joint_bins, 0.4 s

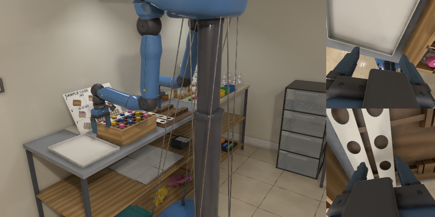R joints 14 12 76 0 -88 -13, 494 -315 91, 0 0 -100, -1 -100 0, 68. L joints 10 -3 104 0 -101 -5, 415 274 151, 1 0 -100, 8 -100 0, 94. Torso joints 845. Base. Camera -754 1197 740, 58 -75 -32, -79 -61 -3

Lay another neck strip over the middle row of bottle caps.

131 131 107 128 147 125 184 128 128 129 128 128 128 255 128 128 128 128
